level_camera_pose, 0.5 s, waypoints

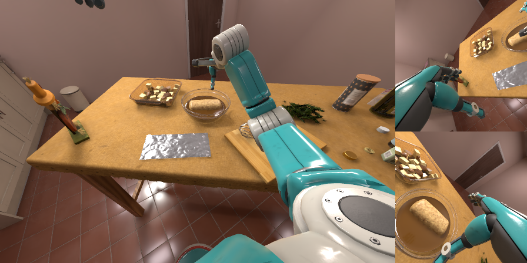R 43 193 435, -9 97 21, -3 -21 98, 63, tips 10 -25 70, 14 87 70, 2 88 71, -8 88 68, -21 83 55. L -118 0 217, 0 100 0, 52 0 -86, 63, tips 10 8 81, 14 -69 82, 3 -70 83, -8 -70 80, -19 -69 68. Camera 405, 0 71 70, 100 0 0
R511548359491597521497479598063t500500500i500500500m500500500r500500500l500500500 L470500304500600500552500414063t500500500i500500500m500500500r500500500l500500500

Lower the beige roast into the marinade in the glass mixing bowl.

done
